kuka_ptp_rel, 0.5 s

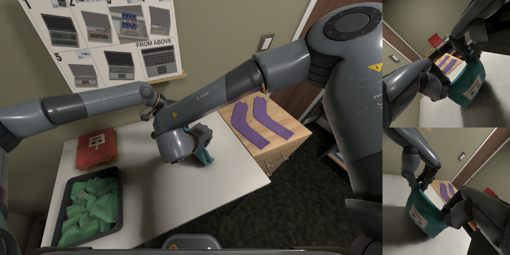R joints 109 31 -104 112 -114 95 -38, 456 -29 184, 22 -11 -97, 77 -59 24, 3, tips 17 34 124, 24 53 126, 6 54 125, -13 49 121. L joints 67 62 -70 106 117 -39 -40, 547 29 182, -1 -25 -97, -16 96 -24, 2, tips 16 -35 124, 24 -53 126, 6 -54 127, -13 -47 121. Torso joints 738. Base. Head 0 49. Camera 129 0 640, 66 0 -75, 0 -100 0

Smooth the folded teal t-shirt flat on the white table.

R: PTP_REL {A1 3.14, A2 8.31, A3 1.61, A4 5.37, A5 0.46, A6 -4.17, A7 -6.43}
R: GRIP(0.0)
L: PTP_REL {A1 6.05, A2 3.44, A3 -3.29, A4 4.61, A5 -3.36, A6 1.97, A7 11.66}
L: GRIP(0.0)
